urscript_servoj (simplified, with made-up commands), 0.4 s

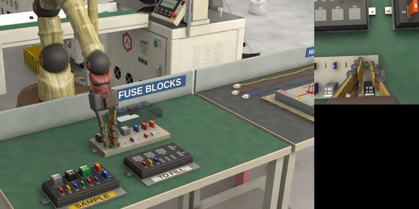R joints -8 -16 66 73 2 42 -7, 596 89 44, 23 6 -97, 24 -97 0, 17. Torso joints 51. Base. Camera 2072 -308 848, -85 33 -40, 35 93 2
servoj([-0.1436, -0.2853, 1.1597, 1.2811, 0.0350, 0.7395, -0.1166])
rq_move(222)
set_torso([0.051])
set_base([0.000, 0.000, 0.0000])

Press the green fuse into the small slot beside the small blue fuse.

servoj([-0.1449, -0.2842, 1.1585, 1.2802, 0.0328, 0.7422, -0.1142])
rq_move(255)
